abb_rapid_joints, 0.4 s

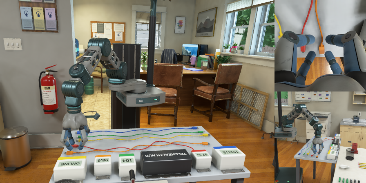R joints 74 -34 49 83 0 48 21, 456 -456 47, 0 0 -100, 49 -87 0, 41, tips 0 -30 157, 30 0 157, 0 30 157, -30 0 157. Torso joints 576. Base. Camera 1267 -503 509, -89 37 -26, 38 92 3
MoveAbsJ [74.3,-34.2,48.7,83.2,0.1,47.9,20.6], vmax, fine, tool0;
g_MoveTo 40.9;
Set_thumb [0.0,-30.1,157.5];
Set_index [30.1,0.0,157.3];
Set_middle [0.0,29.8,157.5];
Set_ring [-30.2,0.0,157.2];
Set_torso [575.6];
Set_base [0.0,0.0,0.0];

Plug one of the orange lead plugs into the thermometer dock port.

MoveAbsJ [74.1,-34.2,49.5,82.9,0.1,47.5,19.9], vmax, fine, tool0;
g_MoveTo 40.6;
Set_index [29.5,0.0,156.8];
Set_middle [0.0,30.1,157.1];
Set_ring [-30.3,0.0,157.2];
